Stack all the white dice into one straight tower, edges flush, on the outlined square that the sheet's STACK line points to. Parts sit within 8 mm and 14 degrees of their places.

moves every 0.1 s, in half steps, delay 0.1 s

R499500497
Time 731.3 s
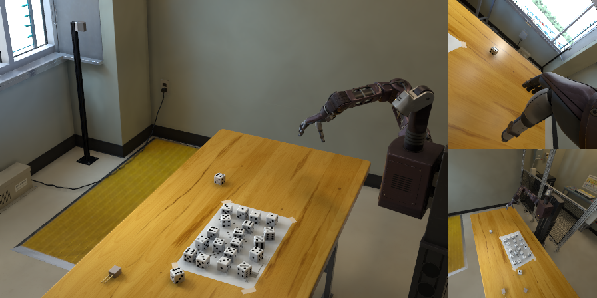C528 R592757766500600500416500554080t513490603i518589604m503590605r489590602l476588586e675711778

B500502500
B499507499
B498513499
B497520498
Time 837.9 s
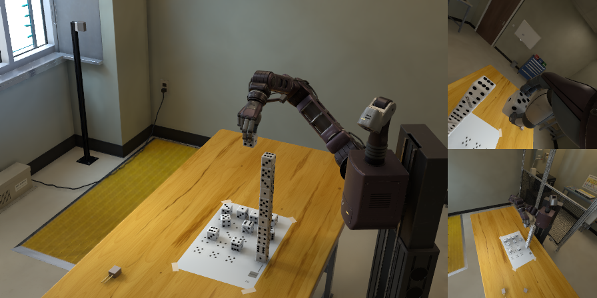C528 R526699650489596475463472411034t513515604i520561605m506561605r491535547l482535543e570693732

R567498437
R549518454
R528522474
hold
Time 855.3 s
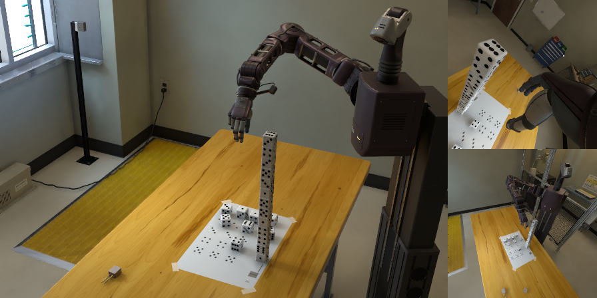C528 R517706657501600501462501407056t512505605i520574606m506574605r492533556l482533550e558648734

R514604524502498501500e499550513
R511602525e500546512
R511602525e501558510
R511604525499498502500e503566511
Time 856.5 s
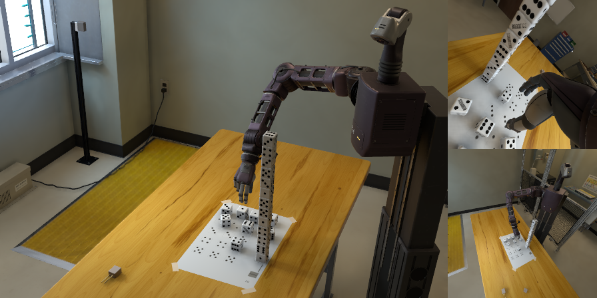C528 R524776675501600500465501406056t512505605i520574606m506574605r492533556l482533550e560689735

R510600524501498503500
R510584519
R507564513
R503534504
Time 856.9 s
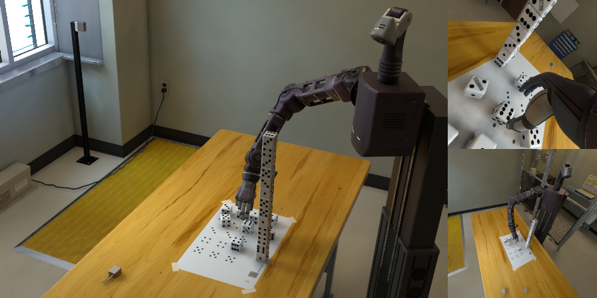C528 R526796680500600500466501406056t512505605i520574606m506574605r492533556l482533550e568706731

hold
hold
R501498498
hold
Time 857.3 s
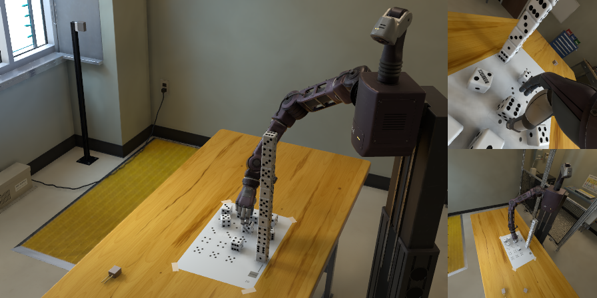C528 R526799680500600501466500406056t512505605i520574606m506574605r492533556l482533550e568707731

hold
R501498498
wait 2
R501520498t500504500i500496500m500495500
R499538497498502499500
R502536497i500496500m500495500
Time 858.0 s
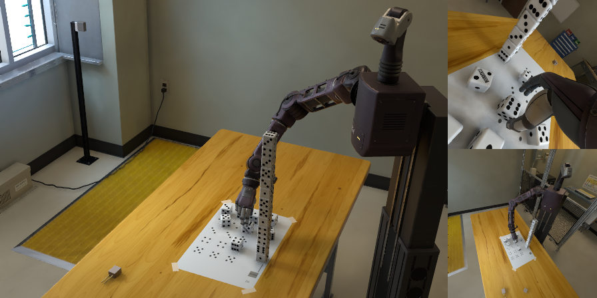C528 R526802680500600500465500406052t512506605i520572606m506572605r492533556l482533550e569711728

R502524497t500503500i500495500m500495500
R501512498t500503500m500495500
Rt500504500i500495500m500495500
Rt500504500i500495500m500495500
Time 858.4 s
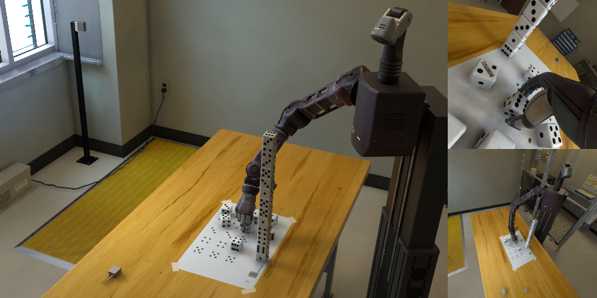C528 R526806680500600500465500406043t512510605i520566606m506565605r492533556l482533550e571714726

Rt500504500i500494500m500495500
Rt500504500i500494500m500495500
Rt500505500i500494500m500495500
Rt500504499i500498499m500499499
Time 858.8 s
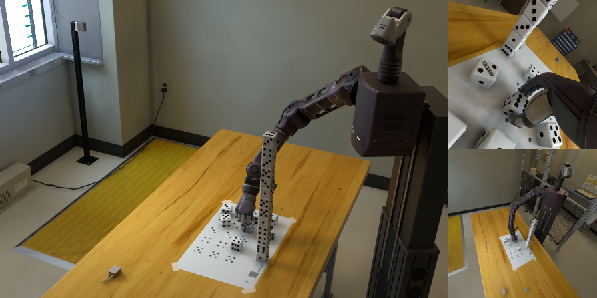C528 R526806680500600500465500406035t512513605i520560606m506561606r492533556l482533550e571714726

Rt501510499i499496499m500497499r500501498l500500499
R501494498t501516497i499494498m499494498r500500497l500500498
R501474498t502516497i499493499l501500498
R501448498t501517496i499491498m500492497r500500498l501500498e481448530
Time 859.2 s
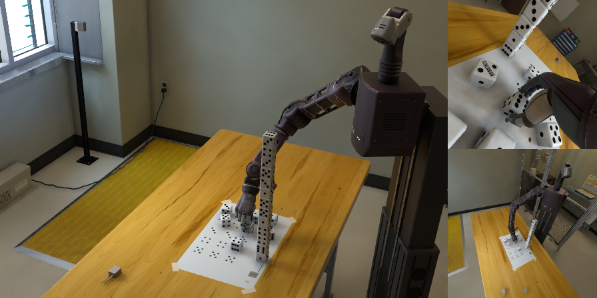C528 R526805680500600500465500406033t512515605i520560605m505560605r492534554l482533548e570712728

R499420493t501516497r500500498l501500498e471424536
R499400490i499490498r500500498l500500498
R496394482r500500498l500500498
R495394476
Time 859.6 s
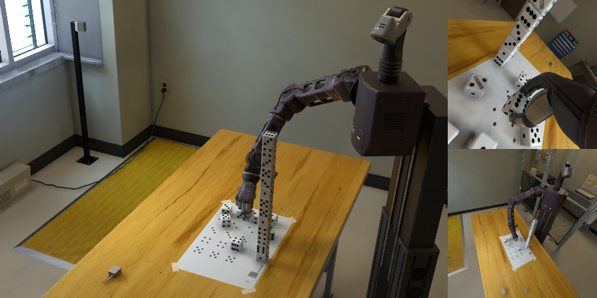C528 R525787679500600500465500406032t512515605i520560605m506560605r492533551l483533546e564694735

R493394471501500498500i499491498m499492498r500500498l500501498
R494394469
R492394470
R493396471500502500500r500501499l500501499
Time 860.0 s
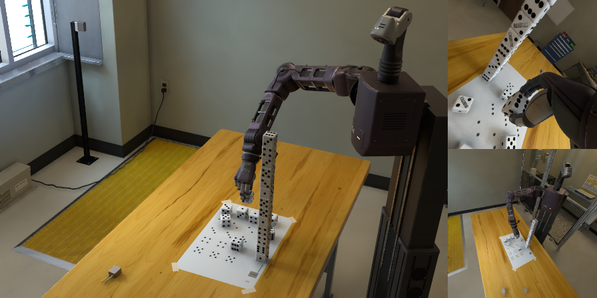C528 R523764673500600500464500407032t512515605i520560605m505560605r492533549l482534544e560678738

R493396471
R492396470
R492398470r499501499l500501499
R492398470501500498500
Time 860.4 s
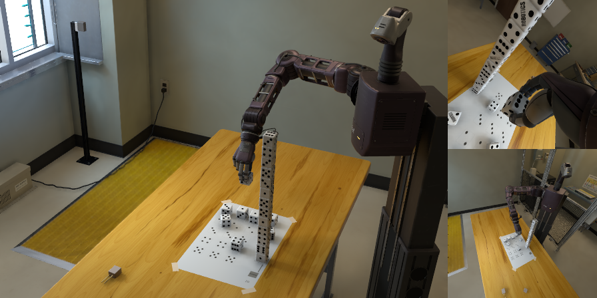C528 R521742668499600500463500407032t512515605i520560605m505560605r492534548l482534543e561668740

R492396470
R492394470
R492394470500502500500r500501499e494454490
R492396470e495448488
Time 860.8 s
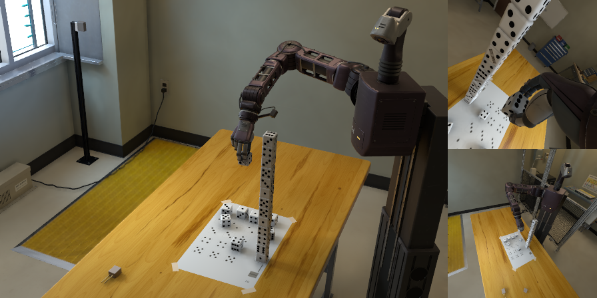C528 R519719662500600500463501407032t512515605i520560605m505560605r491535547l482535543e560659738

R493398471e494454485
R493396471e494456483
R494396469e492452477
R503400465e495450476
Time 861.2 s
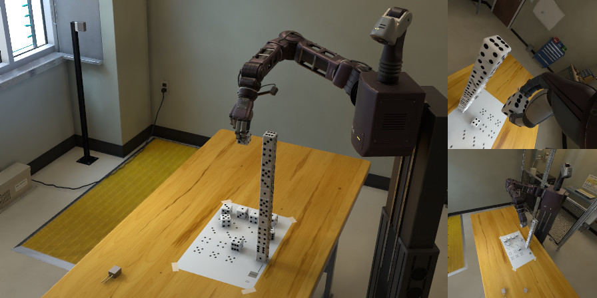C528 R517697656500600500462500407032t512515605i520560605m505560605r491536547l482535542e558648734

R524412456500502500500
R550428448
R573458444
R583486446
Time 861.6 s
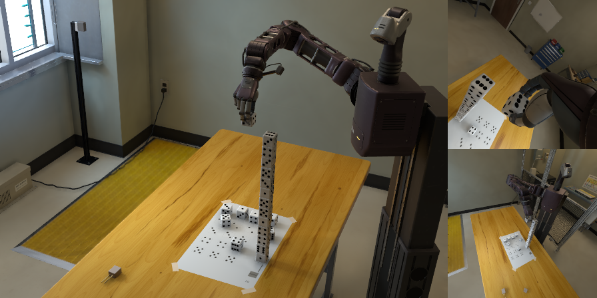C528 R524679647500600500462500408032t512515605i520560605m505560605r491536547l482535542e558638729

R568510460e502476488
R544522474
R521516487
hold
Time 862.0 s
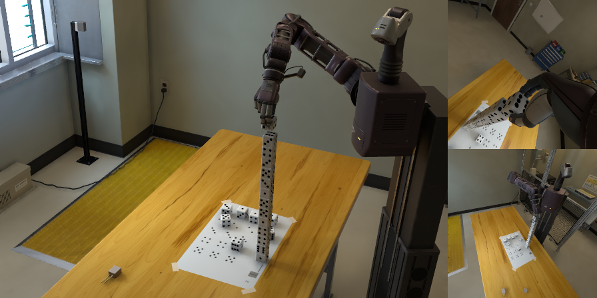C528 R536681639500600500461500408032t512515605i520560605m505560605r491536547l482535542e558635726

R501502498
hold
hold
R502498497500502500500
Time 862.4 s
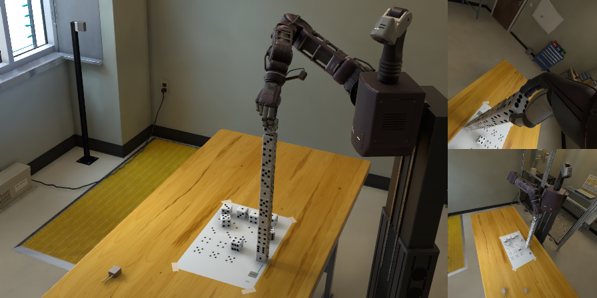C528 R537682639500600500462500408032t512515605i520560605m505560605r491536547l482535542e557635726

R502504497
R502512497
R502514497
R502510497
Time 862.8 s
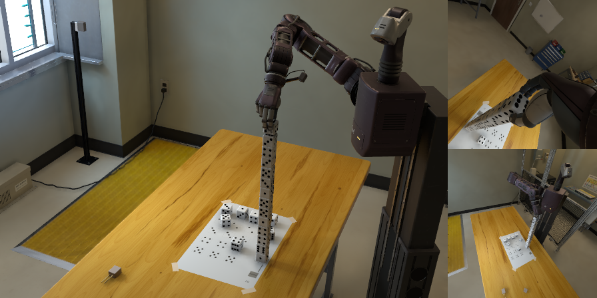C528 R537684639500600500461500408032t512515605i520560605m505560605r491536547l482535542e557636726

hold
hold
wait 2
Rt500512498i500494499m500494499
Rt500504500i500498500m500498500
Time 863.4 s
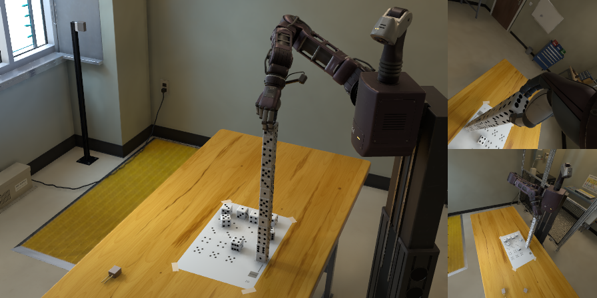C528 R537685639500600500461500408032t512515605i520560605m505560605r491536547l482535542e557636726

Rt500499500i500501500m500501500
Rt500497500i500503500m500503500
Rt500495500i500505500m500505500
Rt500488499i500513499m500513499r500500503l500499503
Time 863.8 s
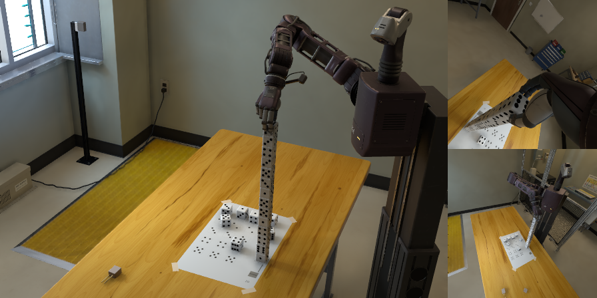C528 R537685639500600500461500408037t512512605i520562606m505562606r491536547l482535542e557636726

Rt500492500i500511500r500499503
Rt501496500m500507500r500498506l500498505
Rt501501500i500502500m500502500r500500503l500499502
Rr500500503l500500501
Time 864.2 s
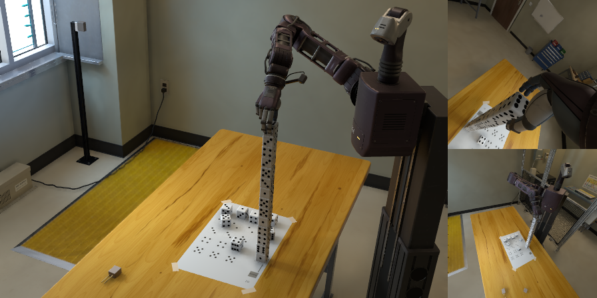C528 R537684639500600500461500408058t513503605i520574606m505574605r492534552l482533547e557636726

R503496499t500501500r500500502l501500501
R501474498
R494454503r500500502
R463456521500500500500l500500501
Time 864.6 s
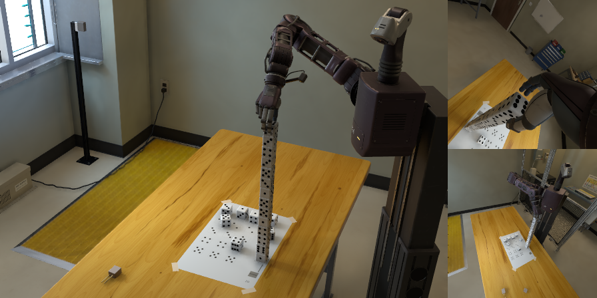C528 R536681639500600500461500408056t513505605i520574605m505574605r492534554l482533548e558634726

R431472541r500500501l500500501
R419502555l500500501e504530525
R424532563l500500501e504536525
R449562558l500500501e507546532
